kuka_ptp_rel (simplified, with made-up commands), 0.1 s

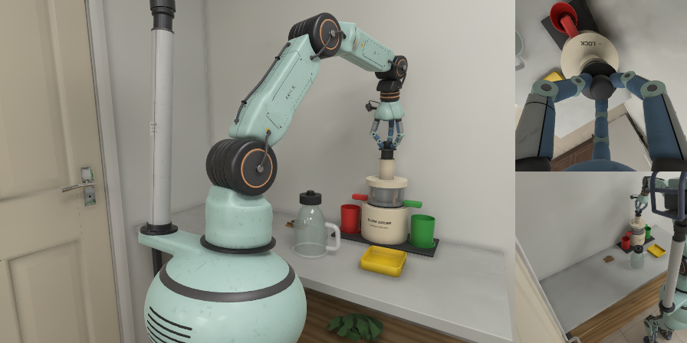R joints 17 27 70 10 64 37, 603 -153 351, 25 5 -97, 52 -85 9, 24, tips 0 -21 146, 18 10 147, -16 10 146. Torso joints 298. Base. Camera -549 -428 449, 80 58 -17, 58 -81 -2

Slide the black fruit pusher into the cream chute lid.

PTP_REL {A1 -0.02, A2 0.10, A3 0.92, A4 0.09, A5 -1.02, A6 -0.18}
GRIP(9.2)
